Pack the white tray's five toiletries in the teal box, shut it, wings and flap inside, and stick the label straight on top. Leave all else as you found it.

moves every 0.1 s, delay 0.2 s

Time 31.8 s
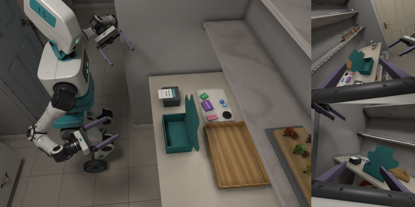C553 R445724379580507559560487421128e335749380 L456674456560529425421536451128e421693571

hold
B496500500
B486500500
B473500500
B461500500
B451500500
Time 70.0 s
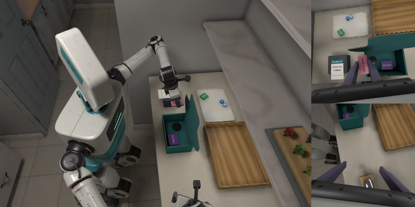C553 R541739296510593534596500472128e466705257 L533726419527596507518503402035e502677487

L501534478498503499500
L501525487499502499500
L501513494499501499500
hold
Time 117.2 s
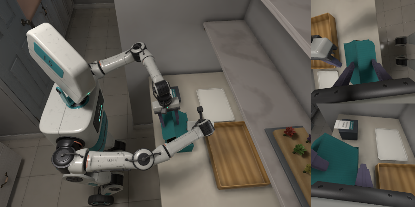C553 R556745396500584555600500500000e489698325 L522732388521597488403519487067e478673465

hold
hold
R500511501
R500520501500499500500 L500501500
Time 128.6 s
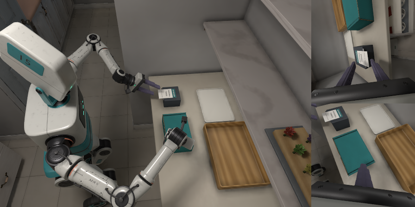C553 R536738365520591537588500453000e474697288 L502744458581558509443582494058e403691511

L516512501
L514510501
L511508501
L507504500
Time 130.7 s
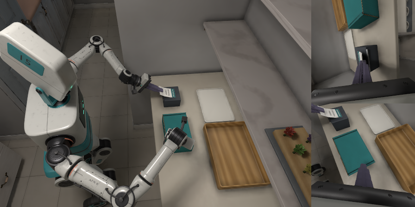C553 R536738365520591537588500453000e474697288 L511744458581558509443582494000e408693508

L499468494
L505479478
L511489462
L513495454e539492472
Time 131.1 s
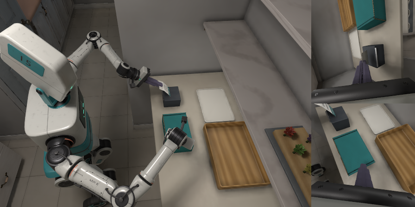C553 R536738366520591537588500453000e474698288 L510730456581557509443582493000e407685508

L513497452500500499500e539492467
R500500500 L513498452
L513499452500500499500
L512498451
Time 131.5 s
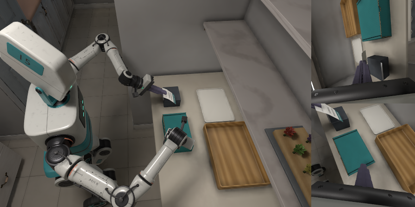C553 R536738366520591537588500453000e474697288 L516728436581557509443582494000e423681497

L512497451500500500500
L513498452
L514501453
L514502455500500500500
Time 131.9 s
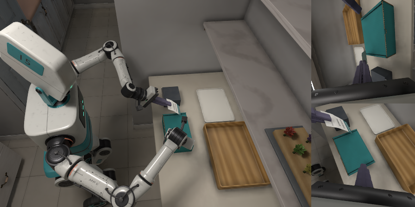C553 R536738365520591537588500453000e474697288 L522727414581557510443582494000e437681479

L513503458
L511503467
L508502477
L504500489
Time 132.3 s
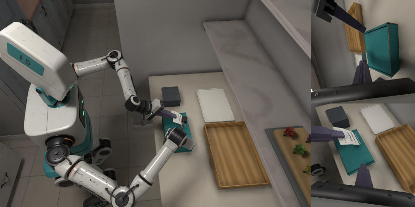C553 R536738365520591537588500453000e474697288 L528728397581558510443582493000e446682459

hold
hold
hold
R502503509 L500510500
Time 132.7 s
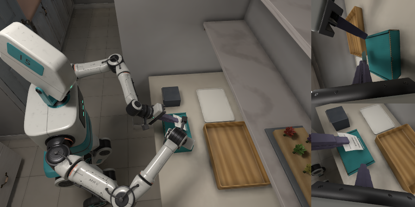C553 R536738365520591537588500453000e474697288 L530728390581558510443582493000e447683453

R505505519 L498519500e501506499
R507508530 L495522500
R509510537 L491522499500499500500
R509511540 L490523499
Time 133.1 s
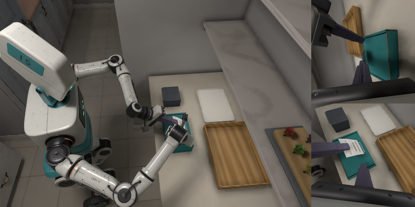C553 R538740371520591537588500453000e475698291 L530733391581557510443582493000e447684453

R509511539 L490522499
R507510531 L492521500
R505511521 L496518500
R503513511 L498511499
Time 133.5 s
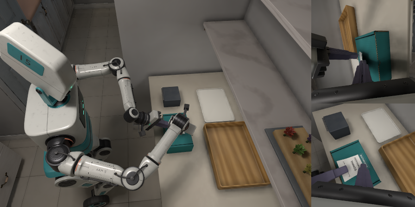C553 R541744389519591537588501453000e480699306 L525743390581557511443582493000e448689453

R501513504
R501508500
hold
hold
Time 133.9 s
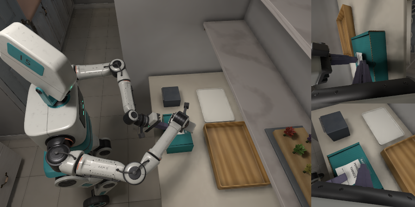C553 R542749393520591537588500453000e481700311 L525747390581557511443582493000e448692453

L500500500500500500514
hold
hold
hold
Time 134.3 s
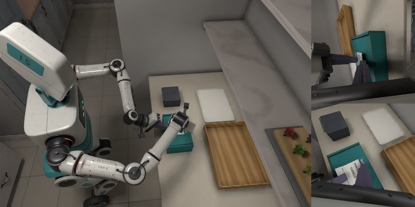C553 R542749393520591537588500453000e481701311 L525747390581557511443582493000e448692453

L499499500
L492493499
L484487499
L482485499
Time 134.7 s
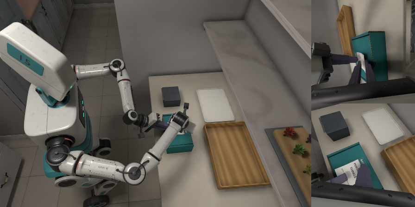C553 R542749393520591538588500453000e481701311 L524746390581557511443582493014e448691453

L484487498
L490493498
hold
L501500500
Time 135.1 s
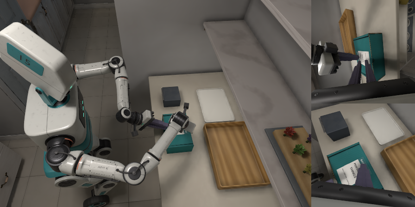C553 R542749393520591538588500453000e481701311 L517741389581557510443582493014e447688454

hold
R500501500 L500500502500500500536
R496497499 L499497510
R491493499 L499492522
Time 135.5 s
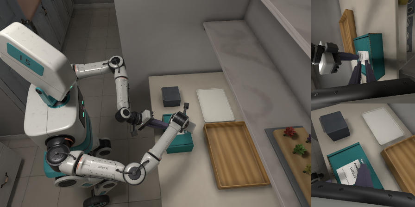C553 R542749393520591538588500453000e481701311 L516740389581557511443582493014e447687454

R483493498 L497487534
R477498498 L495484541
R482506498 L495484544
R490509499 L496484542
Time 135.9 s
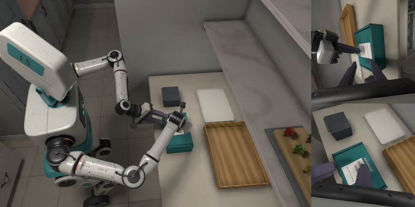C553 R538747392520591537588500453000e481700308 L515737398581557511443582493050e445685463

R493502499 L497488534
R490493499 L498492523
R483493498 L499495512
R477500498
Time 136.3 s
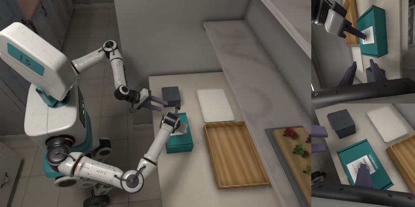C553 R532749391520591537588500453000e480702304 L513730417581557510443582493050e436681480

R482507498
R491510499
R497507500
hold
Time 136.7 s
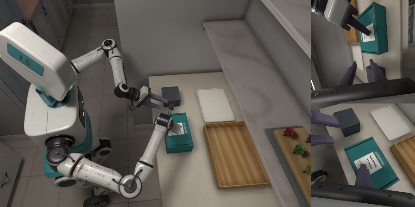C553 R524749390520591537588500453000e478702299 L512729419581557511443582493050e435681483

hold
R499493497
R499484492500500501540
R499478480500500500540
R499479468500500500540
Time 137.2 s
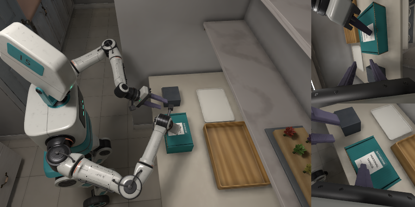C553 R523750390520591537588500453000e478702298 L513729419581557511443582493050e435681482

R498481461500500500540
R498481459500500500540
R498482460
R498484463e485490476
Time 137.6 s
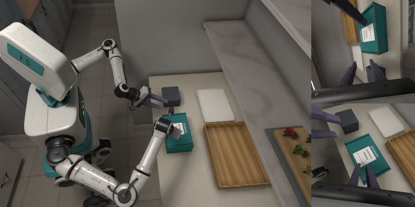C553 R523740377520590538588500453032e474699289 L513729419581557511443582493050e435681482

R498489471
R499492480 L500500500
R499496490
R500499497
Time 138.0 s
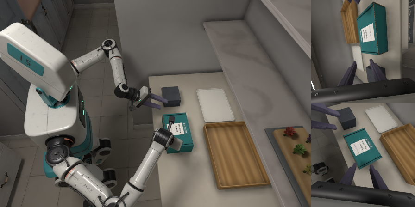C553 R522733361520590538588500453050e467695278 L512729419581557511443582493050e435681482

hold
hold
hold
hold
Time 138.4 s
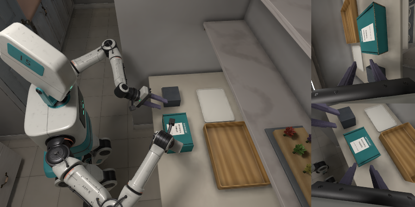C553 R522732359520591538588500453050e466695276 L513729419581557511443582493050e435681482

hold
hold
hold
hold
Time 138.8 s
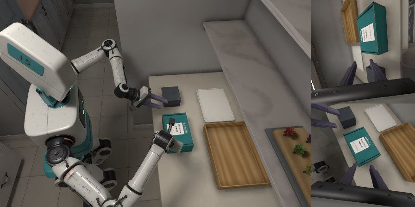C553 R522732359520591537588500453050e466695276 L513729419581557511443582493050e435681482

hold
hold
hold
hold
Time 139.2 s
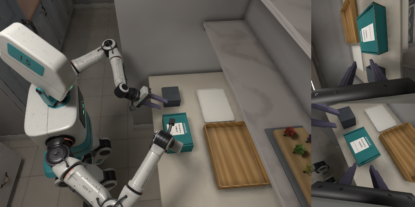C553 R522732359520591537588500453050e466695277 L513729419581557511443582493050e435681482

done
